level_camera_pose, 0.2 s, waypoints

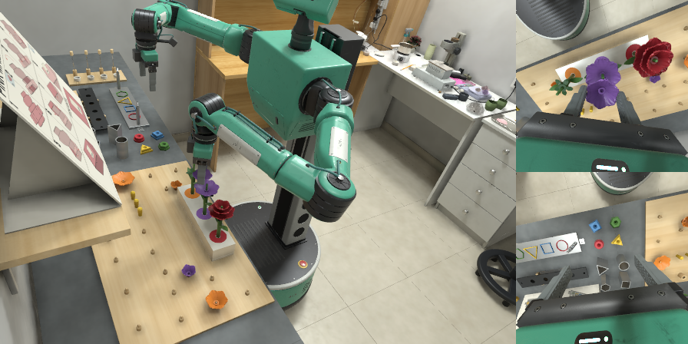R -303 655 1288, 0 100 0, 49 0 -87, 110. L -54 703 856, 1 100 -1, -1 -1 -100, 52. Base. Camera 922, 9 62 78, 99 -15 0
R424664572500600500549500413110 L486676464501600499499499400052 B500500500

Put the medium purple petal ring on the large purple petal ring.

L489676464501600499499499400051
